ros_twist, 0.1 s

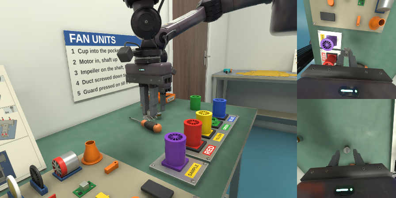R 506 29 54, 0 0 -100, -97 23 0, 42. L 370 282 136, 0 0 -100, 100 0 0, 14. Base. Camera 115 636 281, 57 -78 -25, -81 -58 -4

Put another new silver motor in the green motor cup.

right_twist: {linear: {x: -0.003, y: 0.008, z: -0.060}, angular: {x: 0.00, y: 0.00, z: 0.00}}
right_gripper: {position: 0.042}
left_twist: {linear: {x: 0.000, y: 0.000, z: 0.000}, angular: {x: 0.00, y: 0.00, z: 0.00}}
left_gripper: {position: 0.007}
cmd_vel: {linear: {x: 0.000, y: 0.000}, angular: {z: 0.00}}
